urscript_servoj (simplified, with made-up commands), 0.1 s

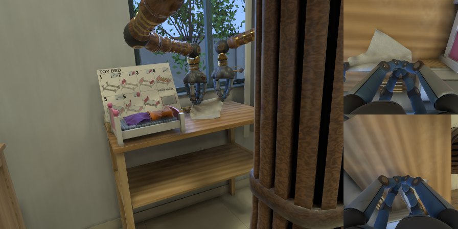R joints 45 85 -107 91 85 -73 -66, 720 -267 860, -1 0 -100, -40 92 1, 4, tips 0 -9 179, 8 2 179, 1 14 180, -10 -1 179. L joints 9 78 -97 73 81 -80 19, 724 -85 856, -1 0 -100, -69 73 1, 3, tips 0 12 180, 11 3 180, -2 -11 181, -11 -1 183. Torso joints 343. Base. Camera -446 514 1144, 90 -34 -26, -37 -92 -8
right: servoj([0.7903, 1.4891, -1.8722, 1.5965, 1.4807, -1.2740, -1.1477])
right: rq_move(250)
right: set_thumb([0.000, -0.009, 0.179])
right: set_index([0.008, 0.002, 0.179])
right: set_middle([0.001, 0.014, 0.180])
right: set_ring([-0.010, -0.001, 0.179])
left: servoj([0.1578, 1.3614, -1.6970, 1.2773, 1.4105, -1.3928, 0.3353])
left: rq_move(251)
left: set_thumb([0.000, 0.012, 0.180])
left: set_index([0.011, 0.003, 0.180])
left: set_middle([-0.002, -0.011, 0.181])
left: set_ring([-0.011, -0.001, 0.183])
set_torso([0.343])
set_base([0.000, 0.000, 0.0000])

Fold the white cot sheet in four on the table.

right: servoj([0.7566, 1.4600, -1.8723, 1.5148, 1.4686, -1.2625, -1.1873])
right: rq_move(255)
right: set_thumb([0.000, 0.011, 0.166])
right: set_index([-0.021, 0.000, 0.157])
right: set_middle([0.000, -0.017, 0.159])
right: set_ring([0.019, 0.000, 0.157])
left: servoj([0.1266, 1.3406, -1.6918, 1.1846, 1.3994, -1.3716, 0.2781])
left: rq_move(255)
left: set_thumb([0.000, -0.012, 0.165])
left: set_index([-0.022, 0.000, 0.157])
left: set_middle([0.000, 0.023, 0.157])
left: set_ring([0.027, 0.000, 0.158])
set_base([0.000, 0.000, -0.0002])
